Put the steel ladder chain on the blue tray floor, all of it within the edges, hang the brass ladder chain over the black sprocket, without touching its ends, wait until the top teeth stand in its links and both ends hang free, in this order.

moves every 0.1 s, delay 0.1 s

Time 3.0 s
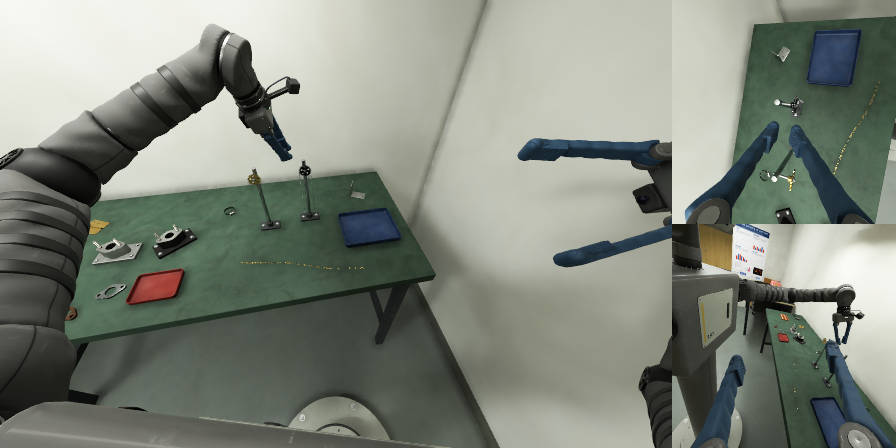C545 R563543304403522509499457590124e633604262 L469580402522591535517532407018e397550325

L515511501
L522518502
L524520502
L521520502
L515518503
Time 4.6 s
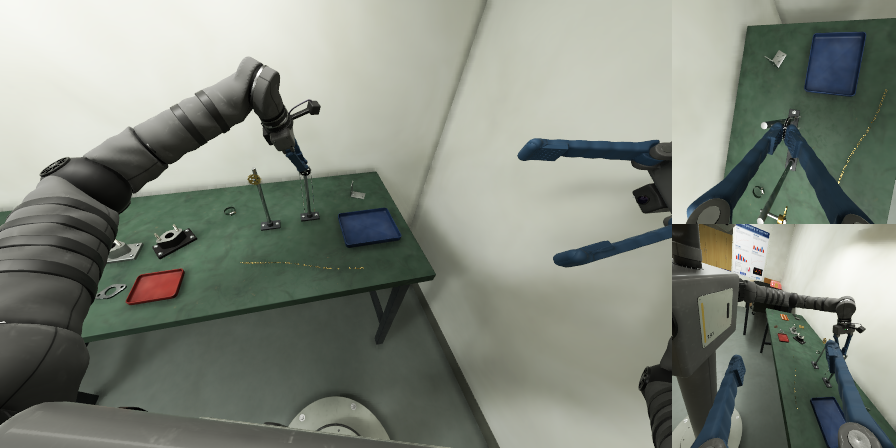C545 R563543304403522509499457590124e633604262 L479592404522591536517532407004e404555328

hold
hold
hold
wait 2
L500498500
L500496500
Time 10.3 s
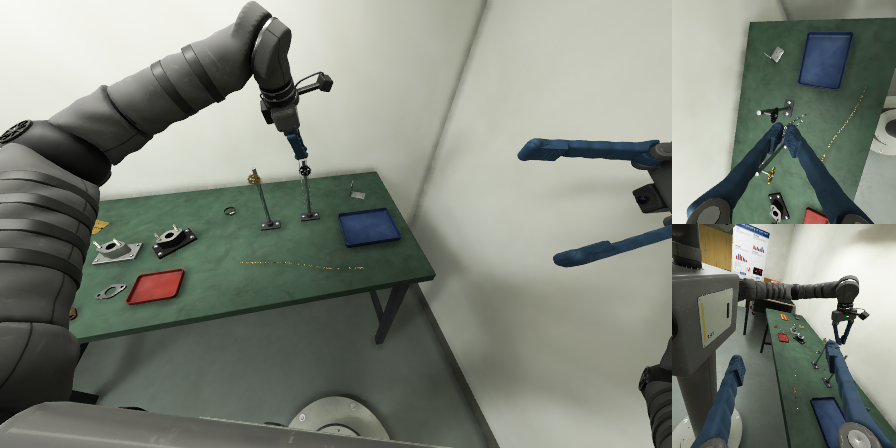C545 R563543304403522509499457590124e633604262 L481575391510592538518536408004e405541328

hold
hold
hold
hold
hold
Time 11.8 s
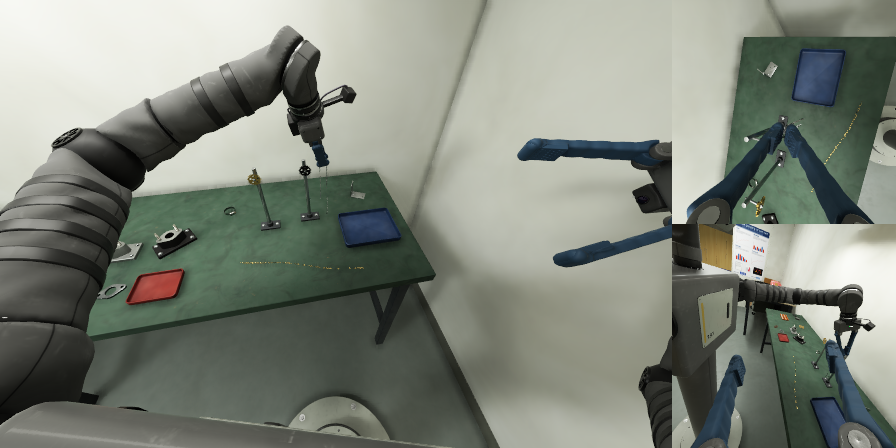C545 R563543304403522509499457590124e633604262 L499583392516591538518535408004e417547333

L557535506501502495500
L552540506501502495500
L546544506501502496500
L540548506501501497500
L535552505501501498500e525525501
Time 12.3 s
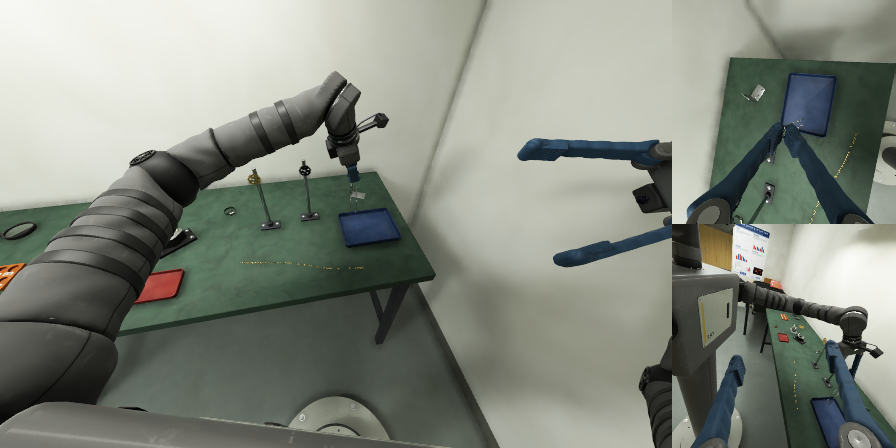C545 R563543304403522509499457590124e633604262 L519597394522590538517534408004e429557336

L530555504
L526557504
L524559504e521527497
L523559505e522524497
L522557504
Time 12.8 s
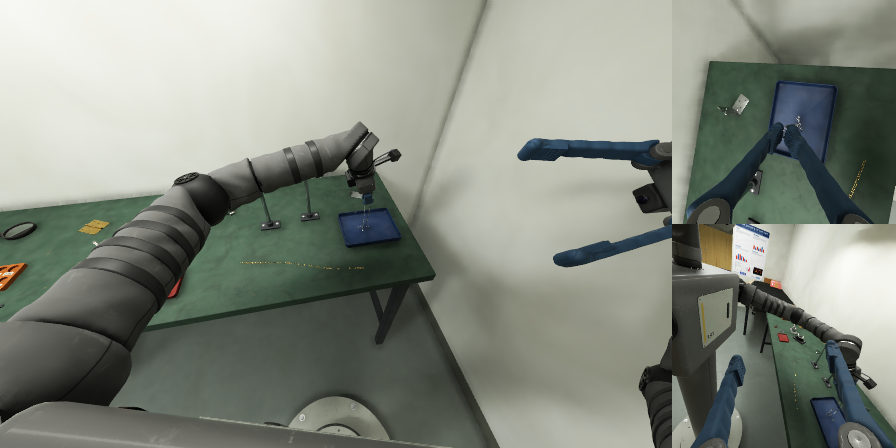C545 R563543304403522509499457590124e633604262 L531620396523590538517534408004e440568336

L521555504
L518549503
L516543503
L513535502e517515495
L509528502e514507497
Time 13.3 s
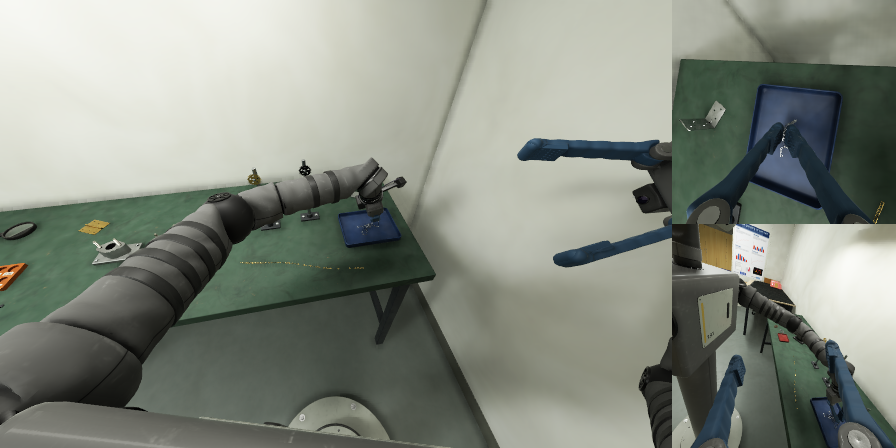C545 R563543304403522509499457590124e633604262 L540642397523590538517535408004e451579333

L506520501e509503498
L504512501500500500518
hold
L501503500
hold
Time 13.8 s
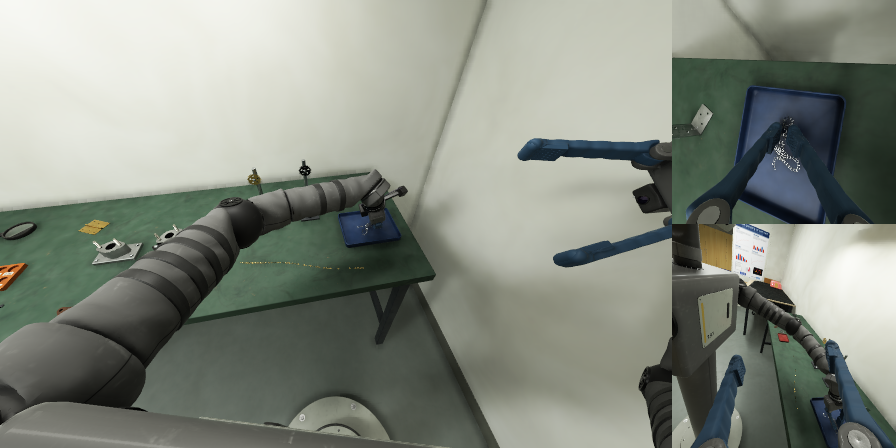C545 R563543304403522509499457590124e633604262 L542648397523590538517535408022e454580332

hold
hold
L497489498
L493477495
L485463490
L476459484500502501500
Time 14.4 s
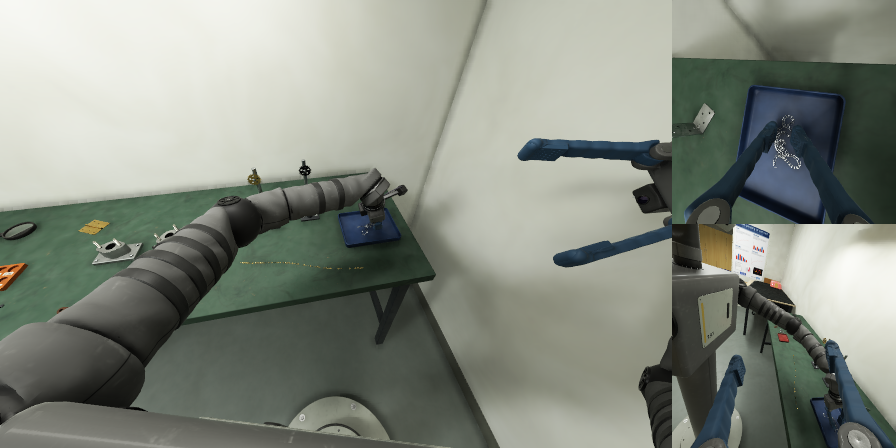C545 R563543304403522509499457590124e632604262 L541645397523590538517535408022e452578333

L463468476499504503500
L452482469499505505500
L445496463498506507500
L442503462498507507500
L441507461498508507500
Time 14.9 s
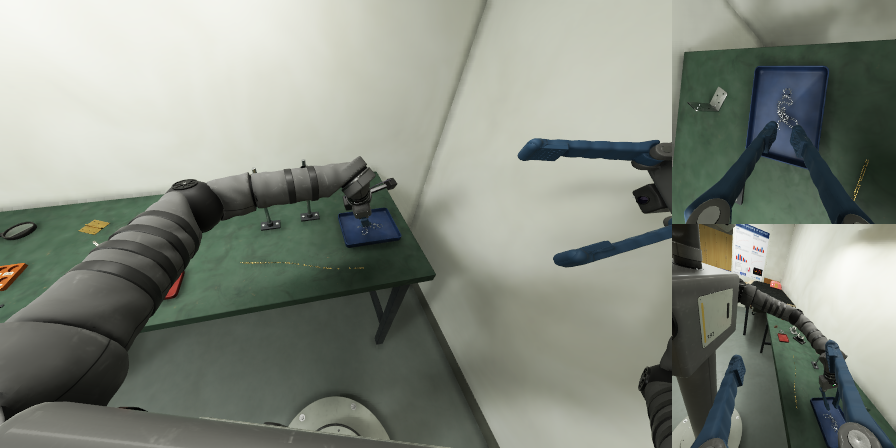C545 R563543304403522509499457590124e632604262 L523634386521590537510536407022e429570334

L440508460498508507500
L440508460498507508500
L440508460498507508500
L441508461498507508500
L441508461498508507500
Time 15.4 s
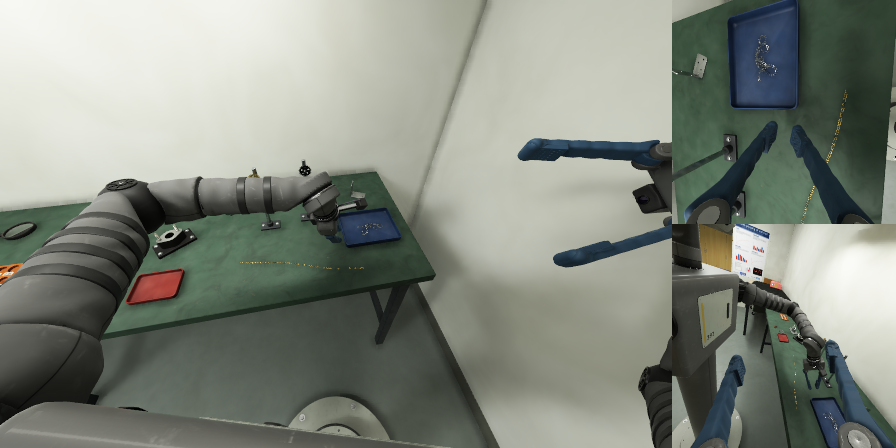C545 R563543304403522509499457590124e632604262 L499637371515593534497535406022e406567329

L445508463498507507500
L450507467498507506500
L462506474498505505500
L473504482498503504500
L484502489499502503500
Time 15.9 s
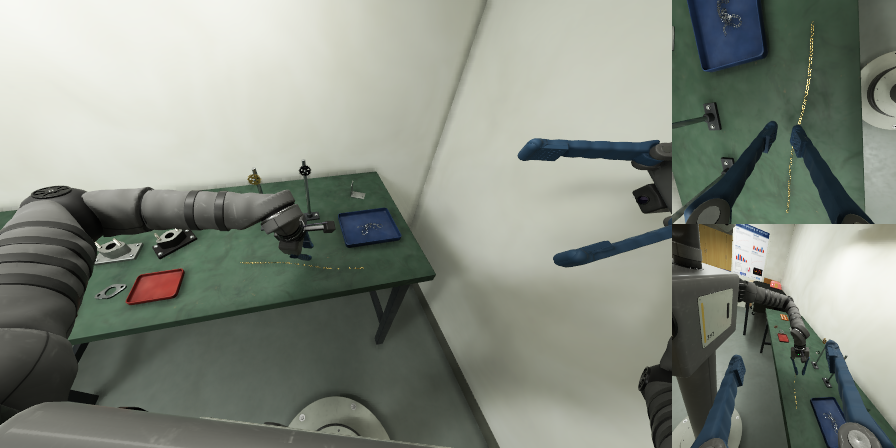C545 R563543304403522509499457590124e632604262 L480639358511594532486534407022e391564321

L491501495
hold
hold
hold
L500504500496500501500
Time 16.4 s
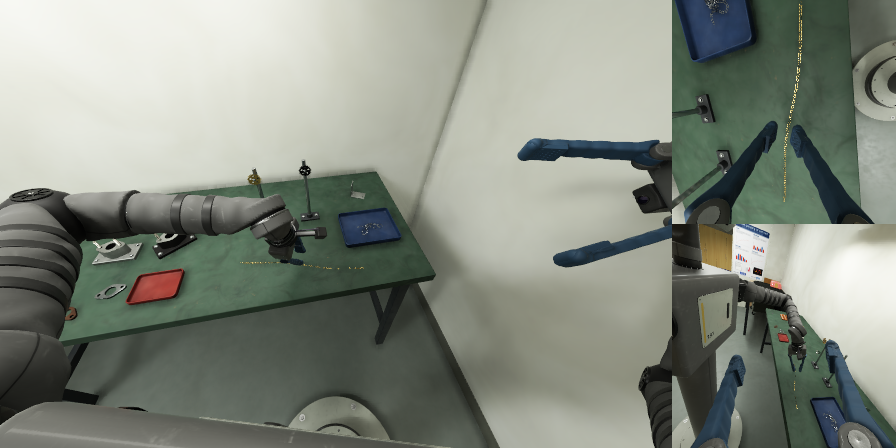C545 R563543304403522509499457590124e633604262 L475640356510594531484533407022e388564319

L500509501493500502500
L500514502488500504500
L499518503484500505500
L499520503482500505500
L499521503482500505500
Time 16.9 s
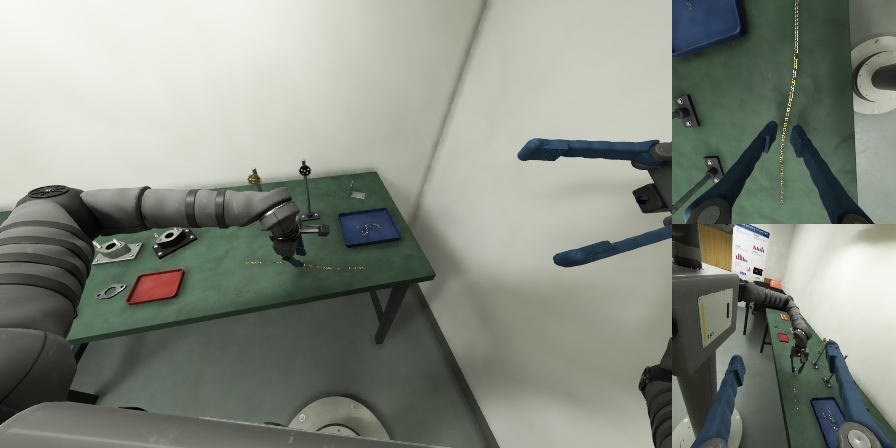C545 R563543304403522509499457590124e633604262 L475645357504599515482516403022e394564323

L499519502485500504500
L500517502489500503500
L500515501
L500514500497500501500
L500510500
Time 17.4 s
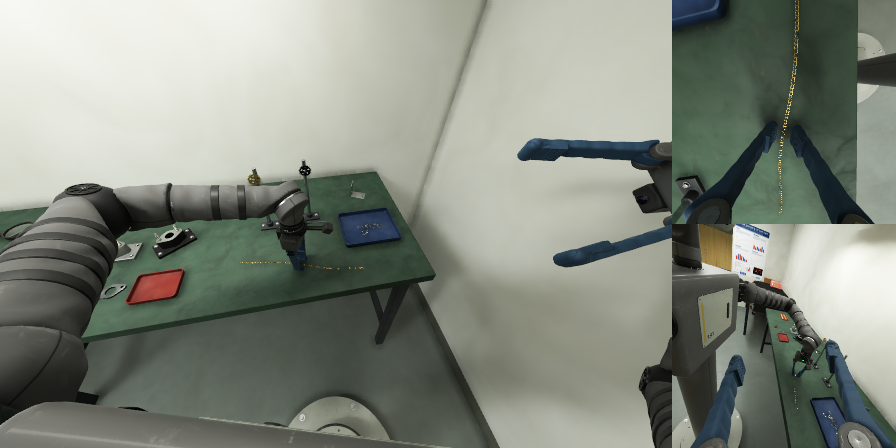C545 R563543304403522509499457590124e633604262 L475652357500600501482501402022e400566326

hold
L500506500500501500490
L500506500500501500490
L500506500500500500490
L500506500500500500500
L500505500500500500491
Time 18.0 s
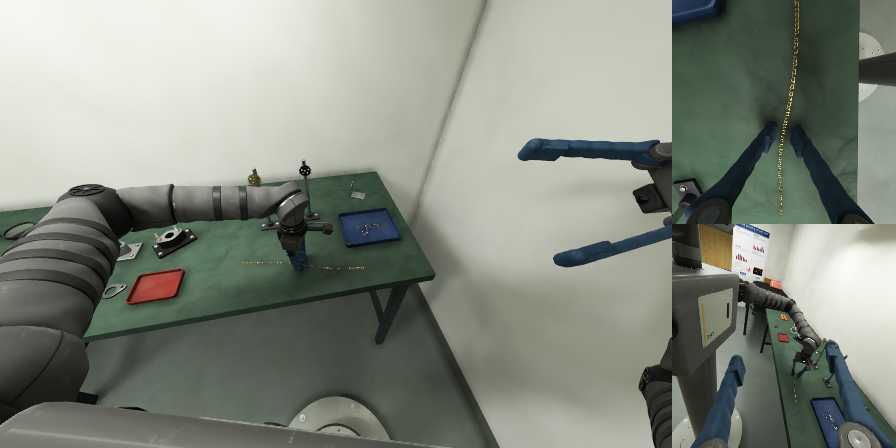C545 R563543304403522509499457590124e633604262 L475653357500600500482500402018e400567326

L500505500500500500494
hold
L500504499500500500495
hold
hold
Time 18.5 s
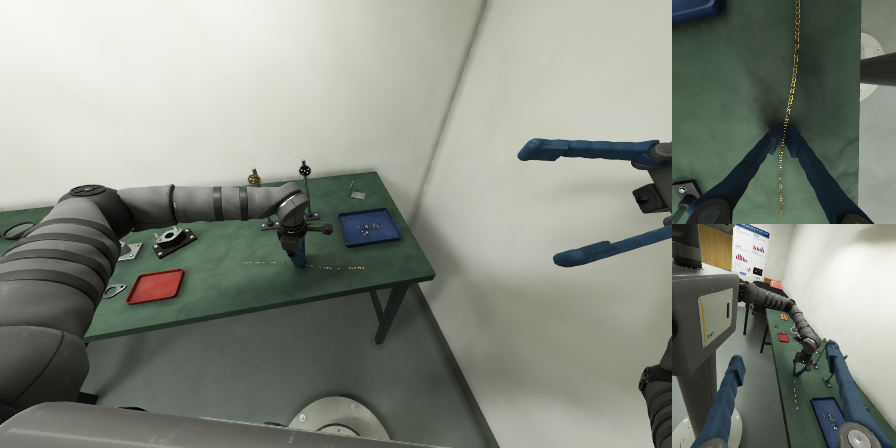C545 R563543304403522509499457590124e633604262 L475653357500600500482500402002e400567326

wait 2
L500501499
L500497500
L500489501501500500500
L500479503503499500500
L500468506505499499500
L500459508507498499500e491482497
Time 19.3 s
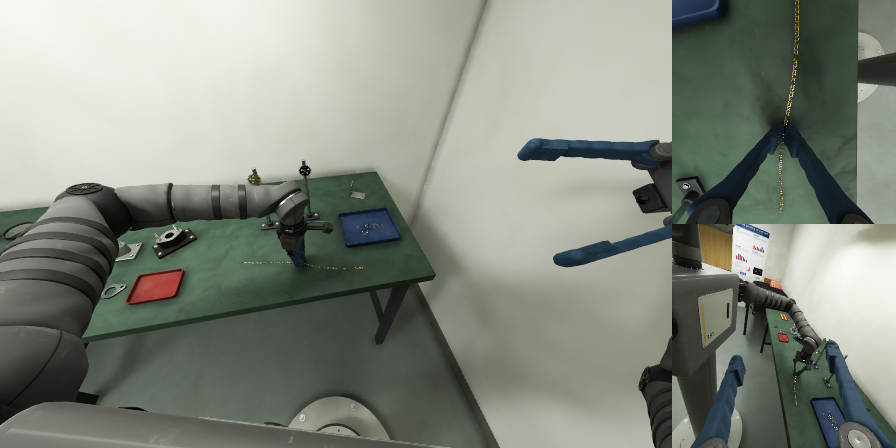C545 R563543304403522509499457590124e633604262 L475649358500600502482502402002e399564326

L500450511509497499500
L500442514512496499500
L501435517514496499500
L500432519515496499500
L500433523515496498500
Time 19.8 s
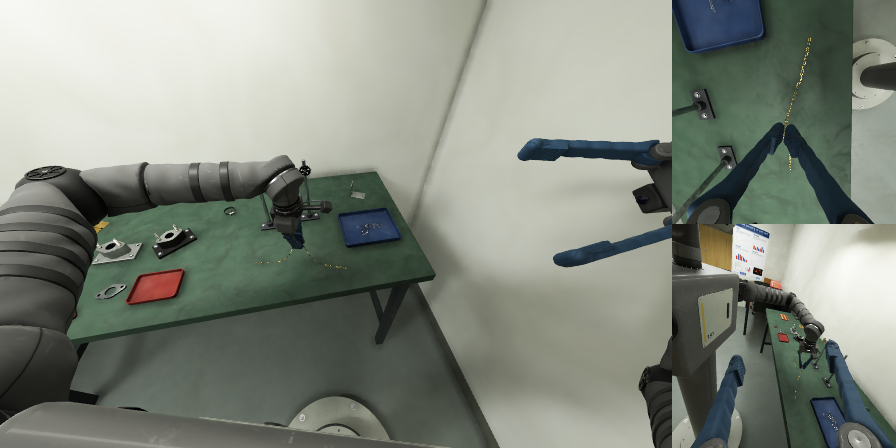C545 R563543304403522509499457590124e633604262 L475630362502599515486515402002e396556324

L500436527514496498500
L499441532512496499500
L499445538511497499500
L499452542508498500500
L499459546506499500500
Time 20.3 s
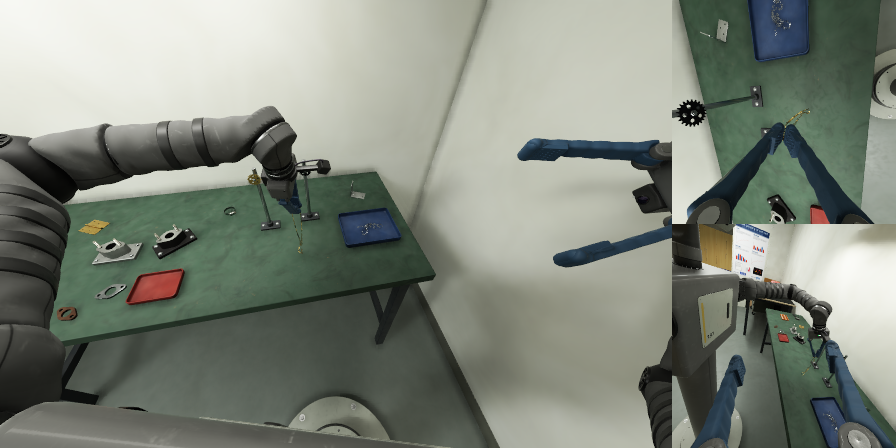C545 R563543304403522509499457590124e633604262 L475602375503594535492535407002e395541323

L499467548504499500500
L499474547
L499481543
L499486538
L498491530
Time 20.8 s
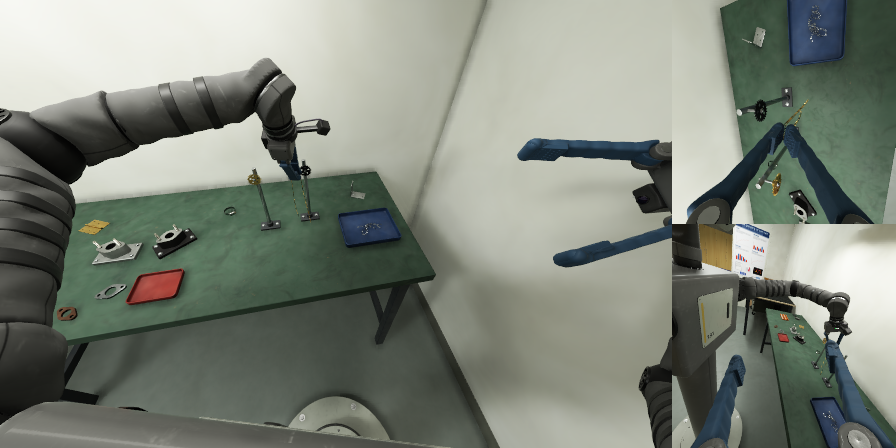C545 R563543304403522509499457590124e633604262 L475590394503592538493538408002e403537326

L498495523
L498498516
L499500511
hold
hold
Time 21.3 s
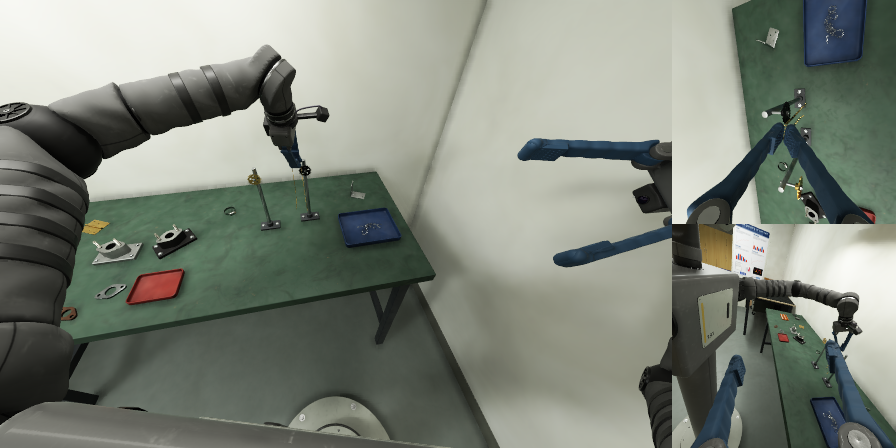C545 R563543304403522509499457590124e633604262 L474588402503592539493539408002e406536328

hold
hold
hold
hold
hold
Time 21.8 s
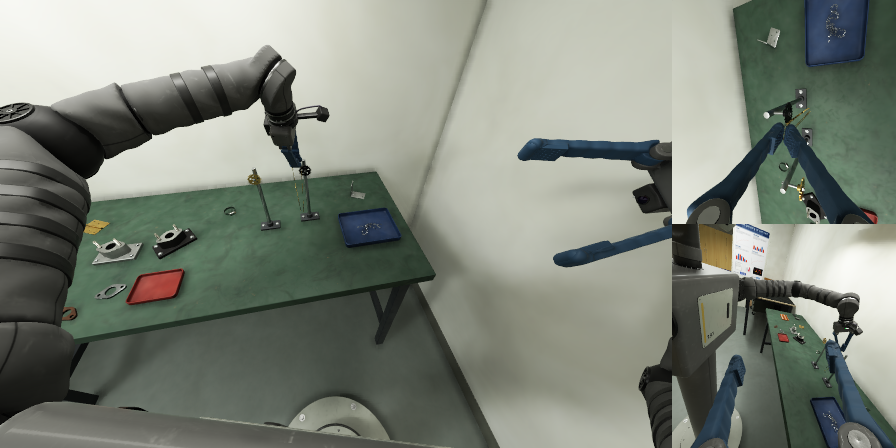C545 R563543304403522509499457590124e633604262 L474588403503592539493539408002e406537328

hold
hold
hold
hold
hold
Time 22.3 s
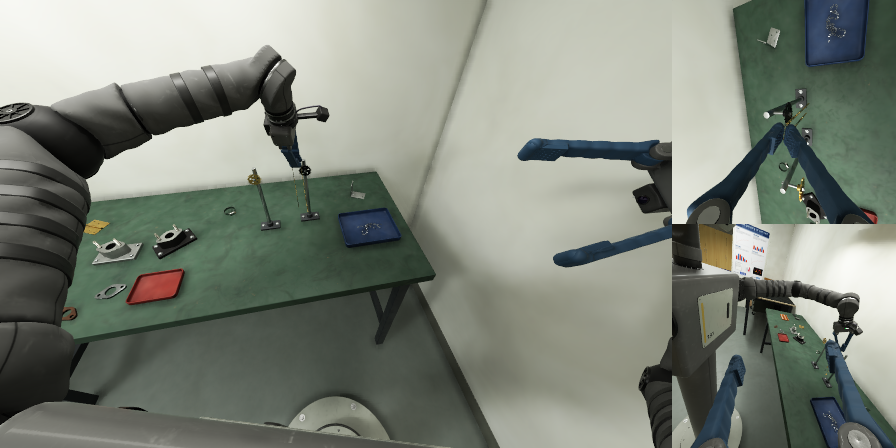C545 R563543304403522509499457590124e633604262 L474588403503592539493539408002e406537328

hold
hold
hold
hold
hold
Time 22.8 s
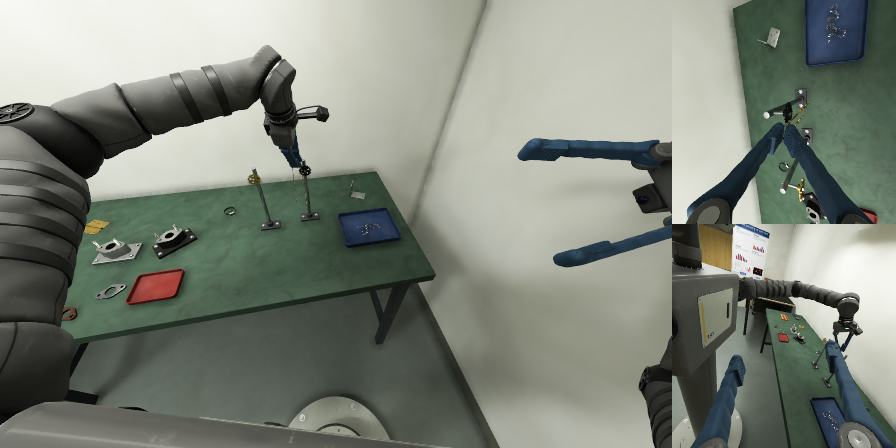C545 R563543304403522509499457590124e633604262 L474588403503592539493539408002e406537328

hold
hold
hold
hold
hold
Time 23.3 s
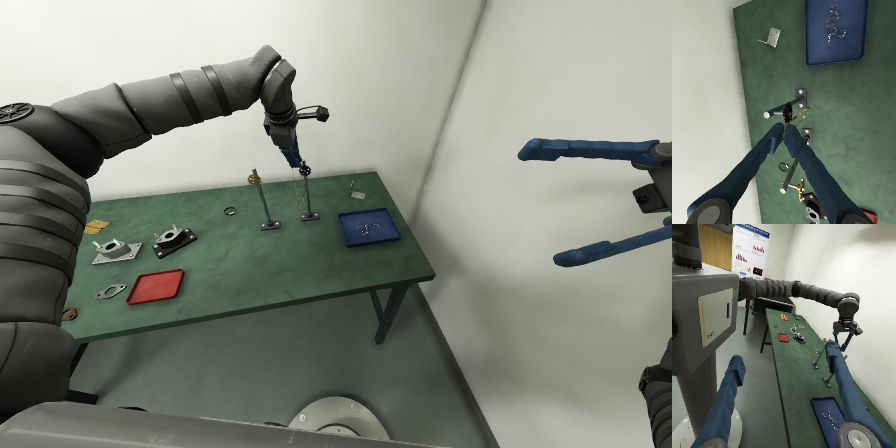C545 R563543304403522509499457590124e633604262 L474588403503592539493539408002e406537328

hold
hold
hold
hold
hold
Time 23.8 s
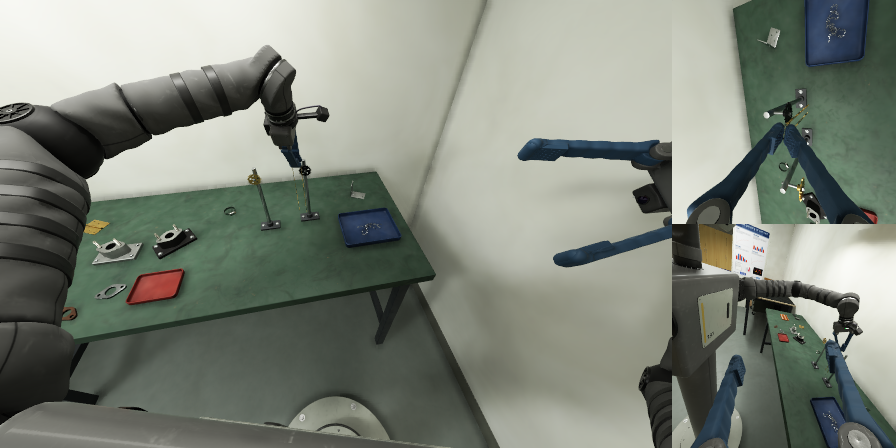C545 R563543304403522509499457590124e633604262 L474588403503592539493539408002e406537328

hold
hold
hold
hold
hold
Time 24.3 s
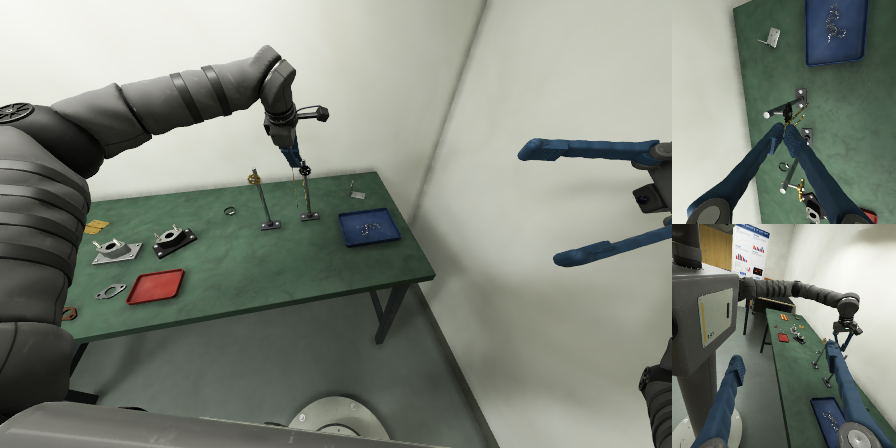C545 R563543304403522509499457590124e633604262 L474588403503592539493539408002e406537328

hold
hold
hold
hold
hold
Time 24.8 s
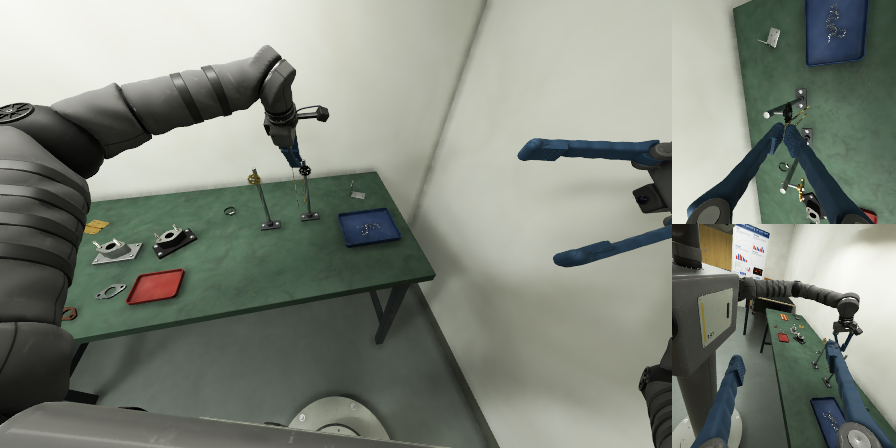C545 R563543304403522509499457590124e633604262 L474588403503592539493539408002e406537328

hold
hold
hold
hold
hold
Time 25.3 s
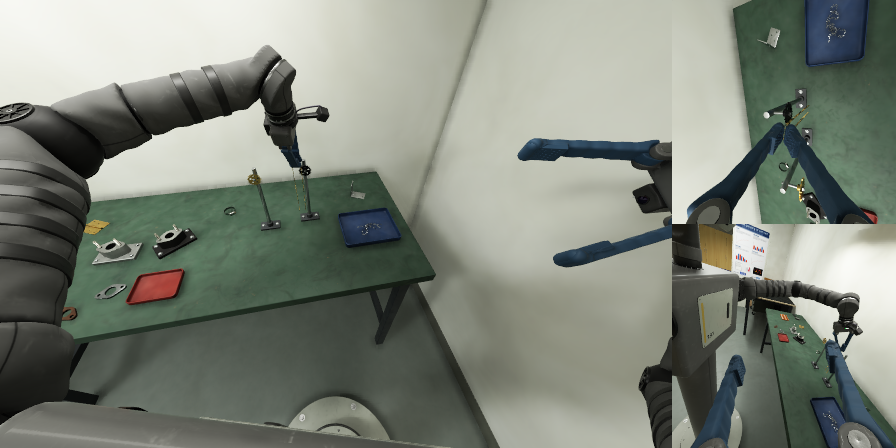C545 R563543304403522509499457590124e633604262 L474588403503592539493539408002e406537328

hold
hold
hold
hold
hold
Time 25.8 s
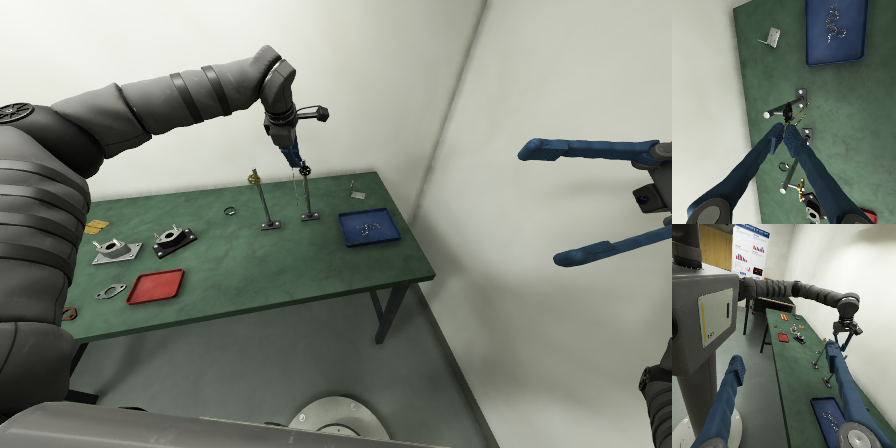C545 R563543304403522509499457590124e633604262 L474588403503592539493539408002e406537328

hold
hold
hold
hold
hold
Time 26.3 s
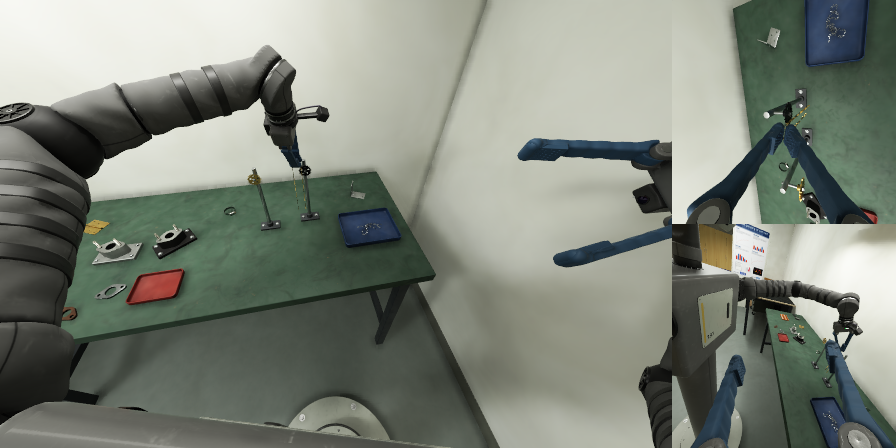C545 R563543304403522509499457590124e633604262 L474588403503592539493539408001e406537328

hold
hold
hold
hold
hold
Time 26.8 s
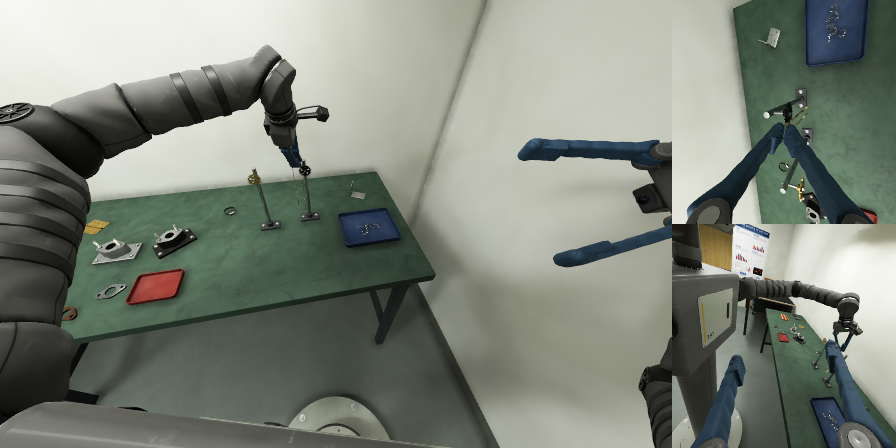C545 R563543304403522509499457590124e633604262 L474588403503592539493539408001e406537328

hold
hold
hold
hold
hold
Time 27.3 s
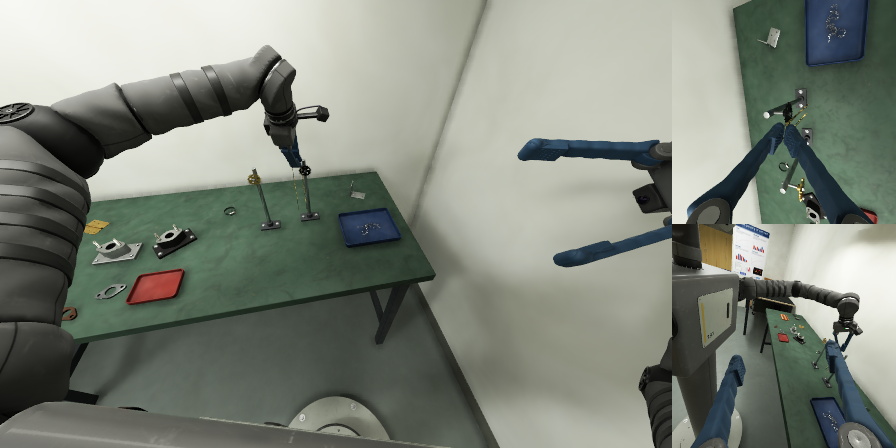C545 R563543304403522509499457590124e633604262 L474588403503592539493539408001e406537328

hold
hold
hold
L501500500
L503499500
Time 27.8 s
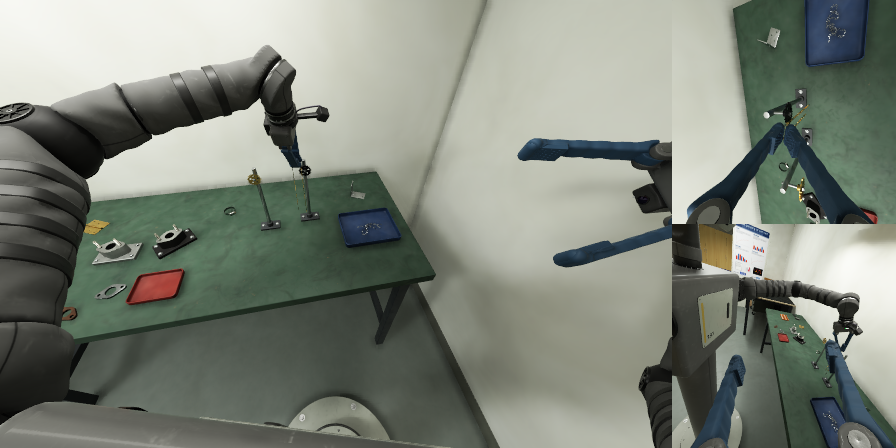C545 R563543304403522509499457590124e633604262 L474588403503592539493539408001e406537328

L505499501
L508499501
L511500502
L514500502
L516500503500497500500
